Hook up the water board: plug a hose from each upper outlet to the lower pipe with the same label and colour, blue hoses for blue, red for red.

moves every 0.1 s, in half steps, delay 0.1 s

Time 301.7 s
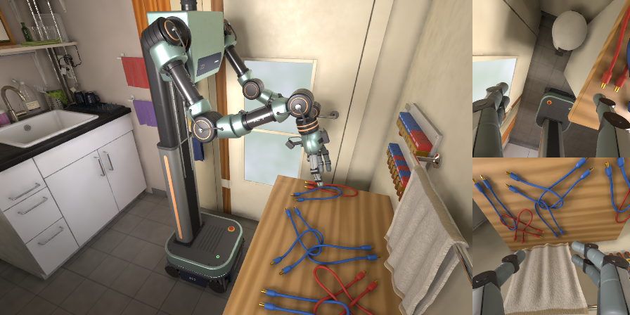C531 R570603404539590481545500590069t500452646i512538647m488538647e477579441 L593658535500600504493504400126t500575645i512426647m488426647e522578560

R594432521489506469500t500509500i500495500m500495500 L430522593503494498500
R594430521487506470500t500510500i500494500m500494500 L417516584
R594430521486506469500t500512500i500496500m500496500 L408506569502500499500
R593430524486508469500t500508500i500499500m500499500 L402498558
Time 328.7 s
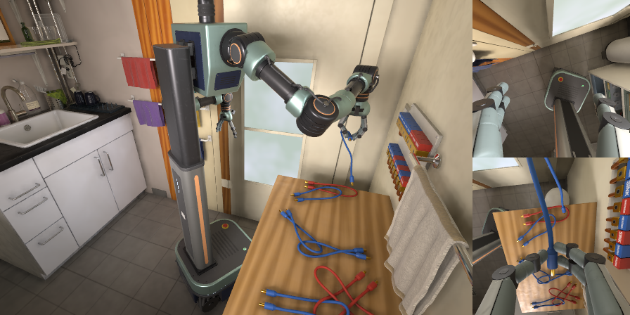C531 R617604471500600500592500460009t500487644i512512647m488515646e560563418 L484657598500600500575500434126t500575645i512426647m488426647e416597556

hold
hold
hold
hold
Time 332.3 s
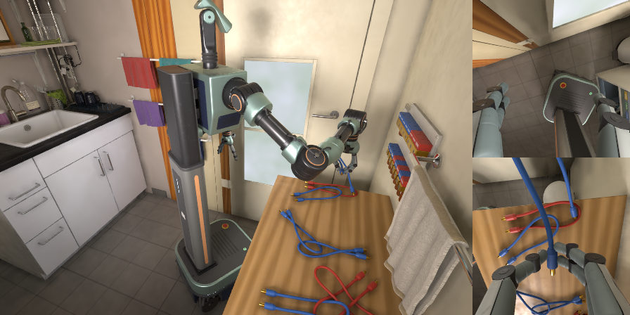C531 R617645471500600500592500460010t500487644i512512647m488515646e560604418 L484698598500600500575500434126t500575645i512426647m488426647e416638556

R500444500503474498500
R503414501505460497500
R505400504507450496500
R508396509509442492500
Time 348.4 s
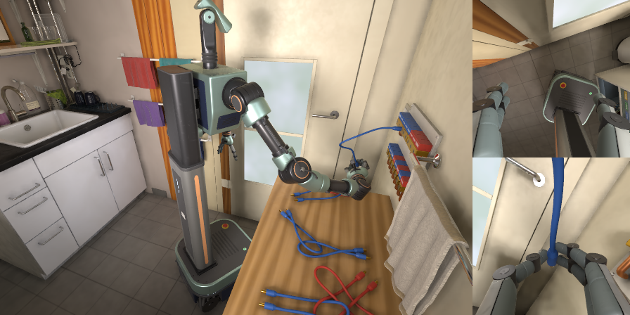C531 R649659502537505593581449471009t500488644i512512646m488514646e555624438 L484698598500600500575500434126t500575645i512426647m488426647e416638556

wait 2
R498492501488498495500
R500488504473494490500
R503484505459490482500
R503482505450488479500
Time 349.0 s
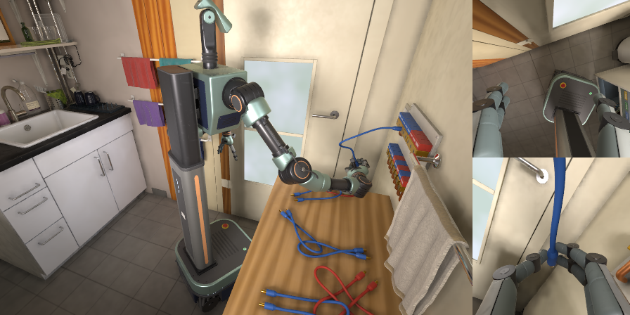C531 R649658502535515593579443479009t500488644i512512646m488514646e555622434 L484698598500600500575500434126t500575645i512426647m488426647e416638556

R504478507444490473500
R502476508446492467500
R505470509447494462500
R504464507449496458500
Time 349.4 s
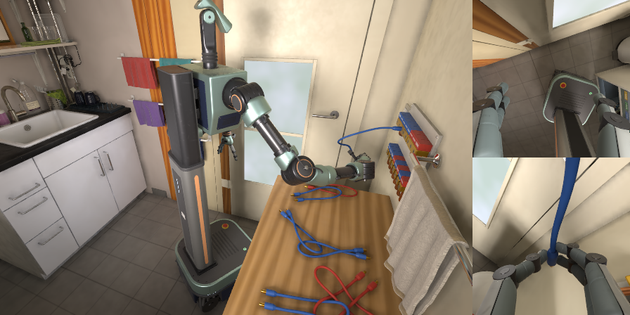C531 R650655503534540585569427506009t500488644i512512646m488514646e555619429 L484698598500600500575500434126t500575645i512426647m488426647e416638556

R504460507452498454500
R504458507454500450500
R507462503459502450500
R509462499459504447500
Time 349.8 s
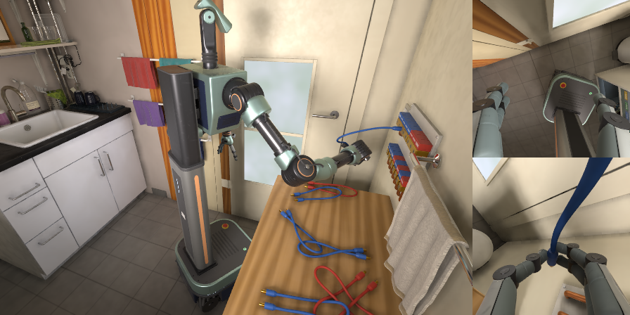C531 R652648504547554570544417534009t500488644i512512646m488514646e554617425 L484698598500600500575500434126t500575645i512426647m488426647e416638556

R516464493466504450500
R529464490474504457500
R540474485484502470500
R544484483493502484500
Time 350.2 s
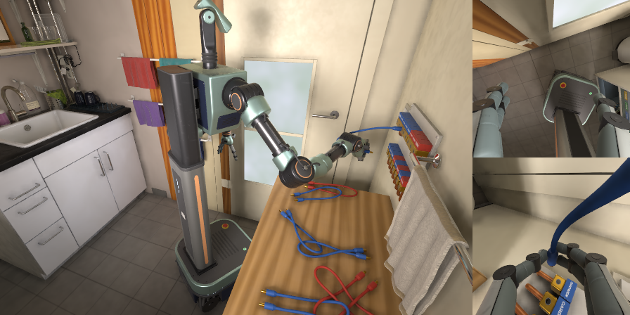C531 R656641503567549555516418554009t500488644i512512646m488514646e553617424 L484698598500600500575500434126t500575645i512426647m488426647e416638556

R530492487
hold
hold
hold
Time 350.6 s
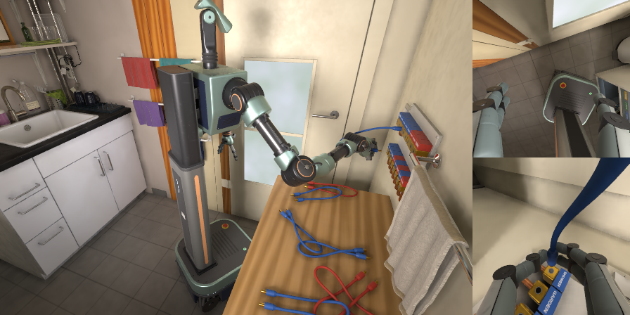C531 R663639501571546553510418557009t500488644i512512646m488514646e555617426 L484698598500600500575500434126t500575645i512426647m488426647e416638556

hold
hold
R505496497
R514494492501498502500
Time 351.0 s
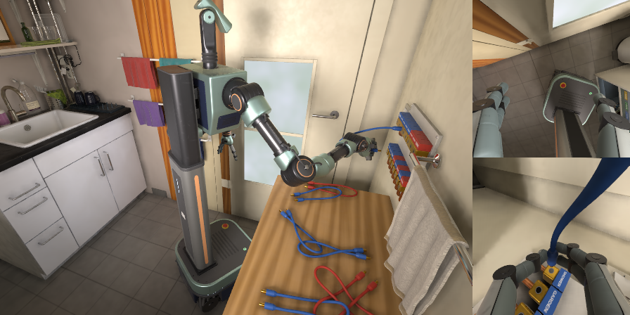C531 R663639501571546553510418557009t500488644i512512646m488514646e554618426 L484698598500600500575500434126t500575645i512426647m488426647e416638556

R518494492499496503500
R518494492499498503500
R516496493
R515496494
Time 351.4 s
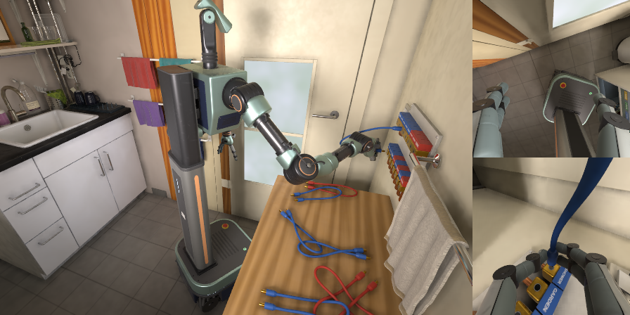C531 R667638499569548554511419557009t500488644i512512646m488514646e557616428 L484698598500600500575500434126t500575645i512426647m488426647e416638556

R513498495
R513496495
R518496494
R523496491499502498500
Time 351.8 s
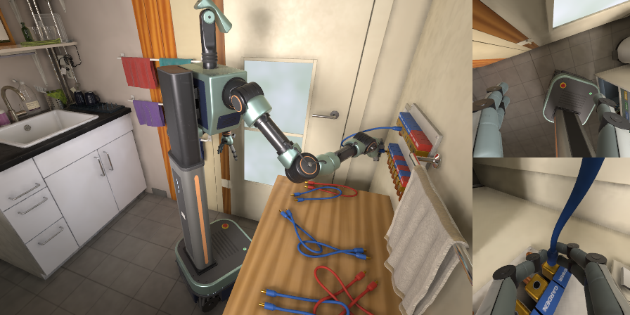C531 R670638498569548555511419557009t500488644i512512646m488514646e559616430 L484698598500600500575500434126t500575645i512426647m488426647e416638556

R528498488
R526498489
R528498488
R532498488500504496500
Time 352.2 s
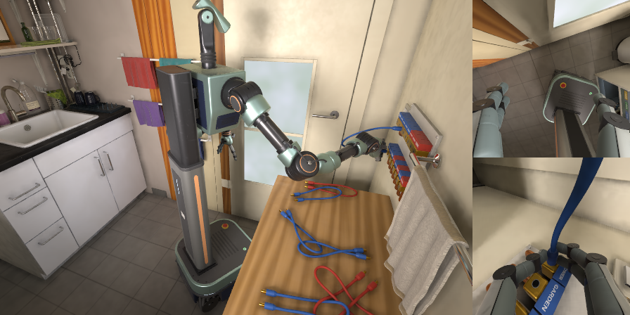C531 R671638497569548555512419557009t500488644i512513646m488514646e560616432 L483698598501600500575500434126t500575645i512426647m488426647e416638556

R532498488
R524498490
R512496493499500498500
R500496496
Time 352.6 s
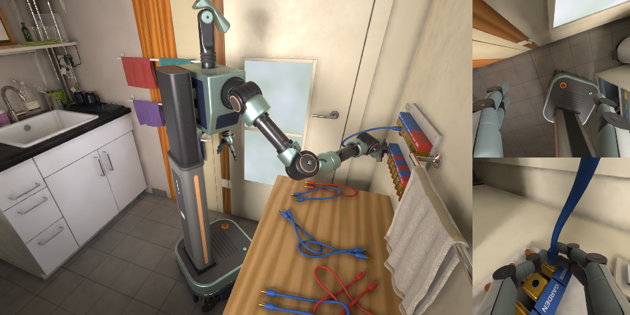C531 R673638497570547554511418557009t500488644i512513646m488514646e561617433 L483698598501600500575500434126t500575645i512426647m488426647e416638556

R493496500500500500500
R487496501
R486496499500498500500
hold
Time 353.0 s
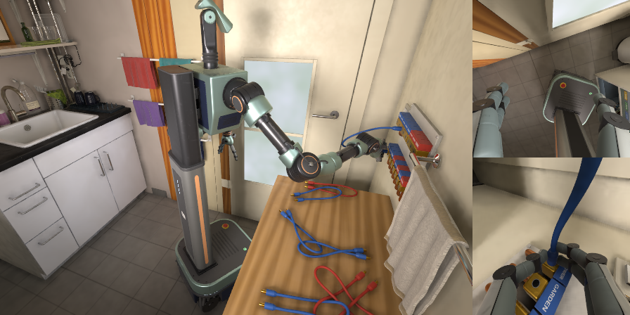C531 R672638497570547554511418557009t500488644i512513646m488514646e560616431 L485698598500600500575500434126t500575645i512426647m488426647e417638556

hold
R493496500t500532479i500474486m500472485
R496496498t500523487i500482491m500480491
Rt500502497i500499498m500497497
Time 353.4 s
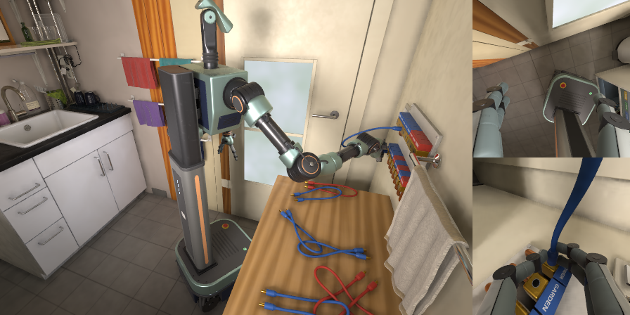C531 R672638497569547555511418557009t500488644i512513646m488514646e560616431 L484698598500600500575500434126t500575645i512426647m488426647e416638556

Rt500487501i500511500m500510500
Rt500485501i500513500m500512500
Rt500484502i500514501m500512501
R496496498t500493501i500507501m500506501
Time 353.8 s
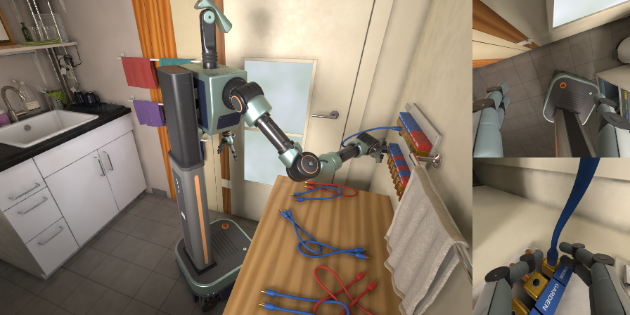C531 R672638497569547555511418557030t500476645i512522646m488523646e560616431 L484698598500600500575500434126t500575645i512426647m488426647e416638556

R493494497t500499500i500502500m500501500
R489490493i500499500
R483486487
R475480482
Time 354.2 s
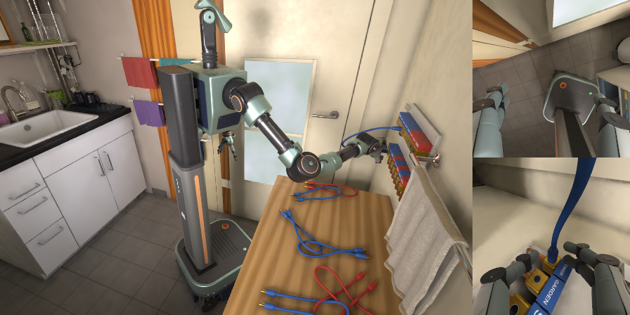C531 R670637495569548555511419557037t500473645i512526646m488526647e559614427 L484698598500600500575500434126t500575645i512426647m488426647e416638556

R470478476
R471478466501504502500
R471482459503508505500
R464496459513516518500
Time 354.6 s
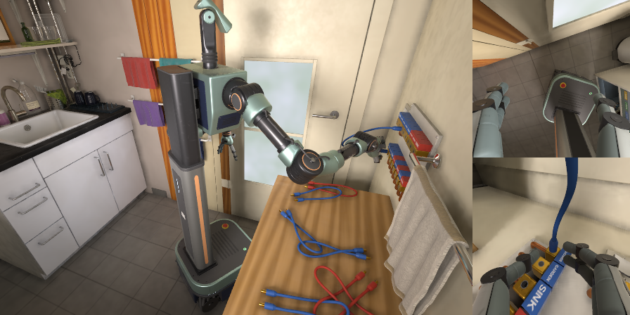C531 R665634490570548554513418556036t500473645i512526646m488526646e557608418 L484698598500600500575500434126t500575645i512426647m488426647e416638556

R456512466522524533500
R463524473527532542500
R475530478527536542500
R484530481529538541500
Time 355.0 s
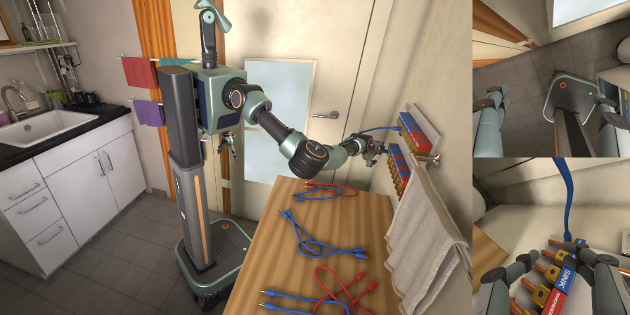C531 R658638482567557548545418535036t500473645i512526646m488526646e556593407 L484698598500600500575500434126t500575645i512426647m488426647e416638556

R487530482530542543500
R488524484527542542500
R487522487526542540500
R487518489525544539500
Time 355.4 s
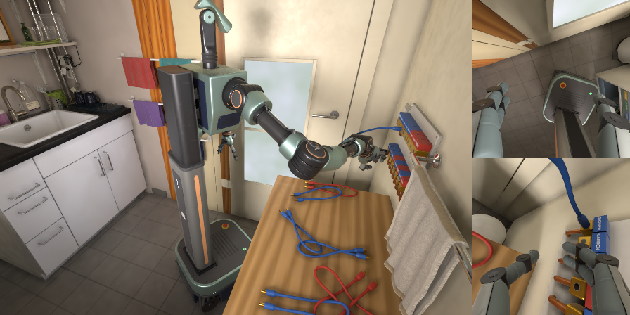C531 R655644479562567542573432501036t500473645i512526646m488526646e555595408 L484698598500600500575500434126t500575645i512426647m488426647e416638556

R488516491525546539500
R486512492525546539500
R484512493522546538500
R485510495521546536500
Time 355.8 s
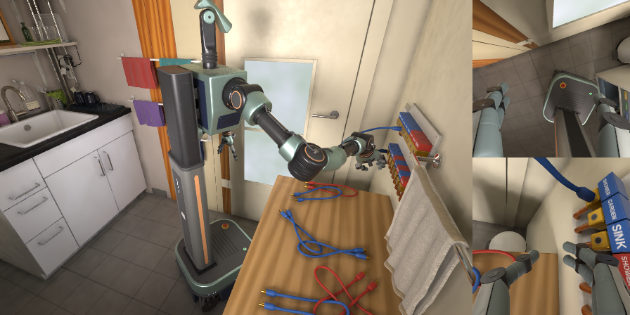C531 R653648477555576535583456466036t500473645i512526646m488526646e556598410 L484698598500600500575500434126t500575645i512426647m488426647e416638556

R484510496521550536500
R482510497520550537500
R482510497517548536500
R482510497517550536500
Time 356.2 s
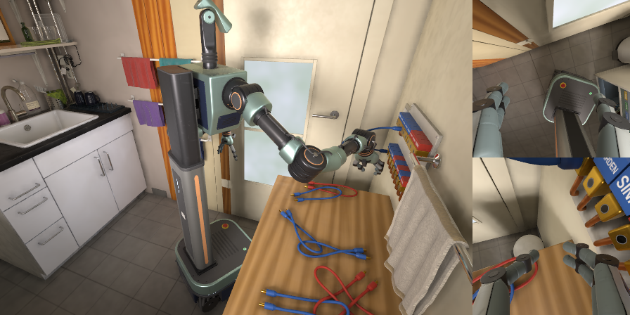C531 R650651476546584530575481437036t500473645i512526646m488526646e557602413 L484698598500600500575500434126t500575645i512426647m488426647e416638556

R481514495514552536500
R479520496513552534500
R475524496510552533500
R472526496509554532500
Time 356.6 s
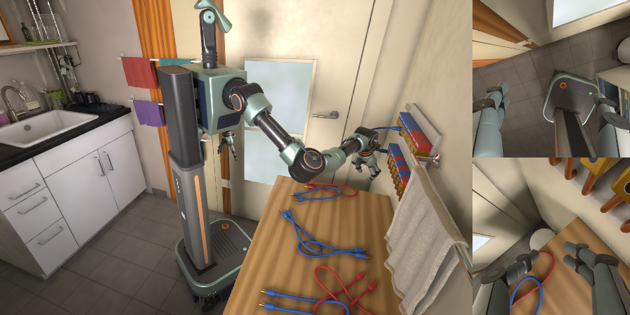C531 R646655475534591525548505413036t500473645i512526646m488526646e559607419 L484698598500600500575500434126t500575645i512426647m488426647e416638556

R470524497509554532500
R472520496506550526500
R473516497504544523500
R476510498503538517500
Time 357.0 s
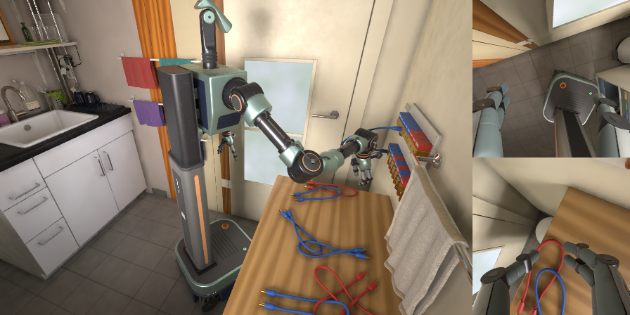C531 R640660474522596519511517402036t500473645i512526646m488526646e559611423 L484698598500600500575500434126t500575645i512426647m488426647e416638556

R481506500503528512500
R487502498500516507500
R495500499
R498498501500500500500
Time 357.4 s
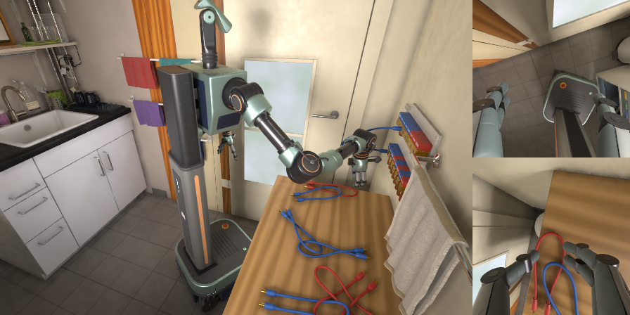C531 R637662473518597517492518402036t500473645i512526646m488526646e558612424 L484698598500600500575500434126t500575645i512426647m488426647e416638556

hold
R498496501 L497498499
R497490499 L497492499
R497478499e500482500 L497482499e500484500
R497466499e500468500 L498468501e500468500
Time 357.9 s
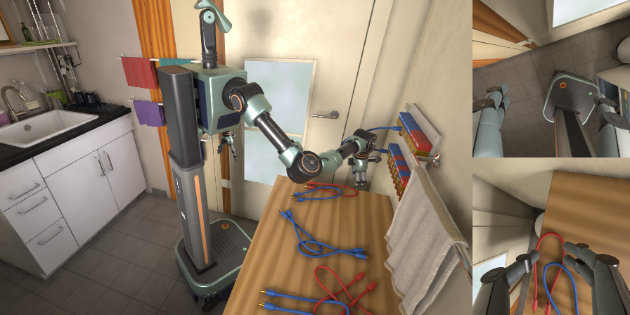C531 R637661474518597517493519402036t500473645i512526646m488526646e559611423 L484697598500600500575500434126t500575645i512426647m488426647e416637556

R498456501e501458502 L498458501e500458500
R497448499e502456499 L498450501e501458502
R498446501e502454499 L498448501e501458502
R498448501e502456499 L498450501e500458500
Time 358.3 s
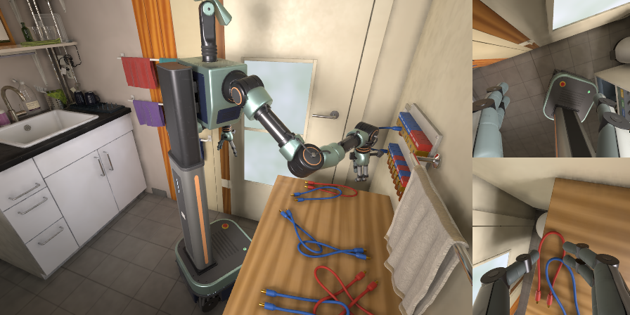C531 R637653473518597517493519402036t500473645i512526646m488526646e559604423 L484689598500600500575500434126t500575645i512426647m488426647e416631556

R498456501e501458502 L497456499e500458500
R497458499e500460500 L497460499e500458500
R497456499e500458500 L497458499e500458500
R496456500e500458500 L498458501e502458499
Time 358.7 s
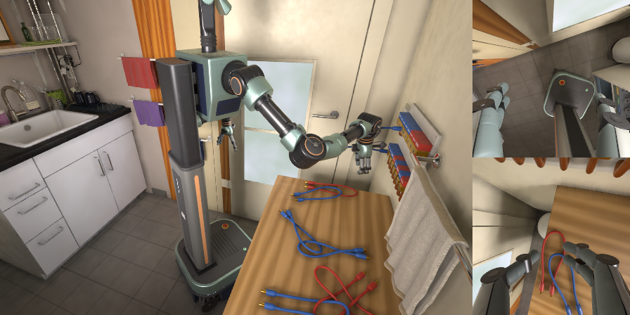C531 R638644474518597517493519402036t500473645i512526646m488526646e559595423 L484680598500600500575500434126t500575645i512426647m488426647e416622556

R496456500e499458503 L498458501e502458499
R498454501e499458503 L498456501e502456499
R498452501e501456502 L497454499e500456500
R498454501e501458502 L497456499e500458500
